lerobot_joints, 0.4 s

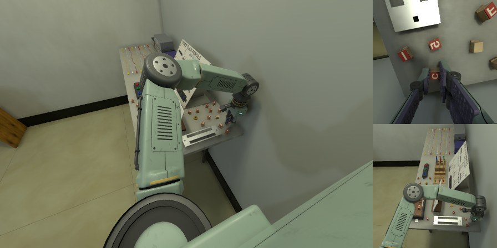R joints 12 113 112 91 70 69 -173, 575 -448 808, 7 -2 -100, 97 -22 7, 16. Torso joints 618. Base. Camera 228 -32 1345, 61 -27 -75, -41 -91 0
{"j1.pos": 11.5, "j2.pos": 112.9, "j3.pos": 111.7, "j4.pos": 91.1, "j5.pos": 70.1, "j6.pos": 68.8, "j7.pos": -172.6, "grip.pos": 13, "t1.pos": 618.2, "forward.pos": 0.0, "left.pos": 0.0, "turn_left.pos": 0.0}

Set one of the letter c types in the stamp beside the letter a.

{"j1.pos": 11.5, "j2.pos": 112.9, "j3.pos": 111.7, "j4.pos": 91.1, "j5.pos": 70.1, "j6.pos": 68.8, "j7.pos": -172.6, "grip.pos": 0, "t1.pos": 618.1, "forward.pos": 0.0, "left.pos": 0.0, "turn_left.pos": 0.0}
